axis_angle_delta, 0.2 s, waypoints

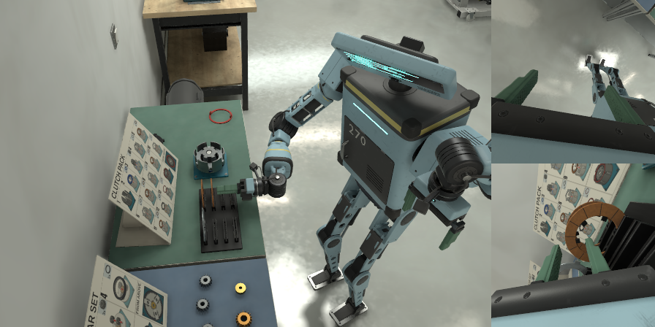R 559 -181 96, 94 -34 0, -17 -47 -87, 40. L 275 408 446, 0 0 -100, 0 -100 0, 110. Base. Camera 879 732 1217, -29 -63 -71, -90 43 -1

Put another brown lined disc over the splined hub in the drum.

right position: 0.5 -0.2 0.0; rotation: -0.15 0.98 0.12 0.1
left position: 0.0 0.0 0.0; rotation: -0.75 -0.34 0.57 0.1
base: 0.0 0.0 0.0
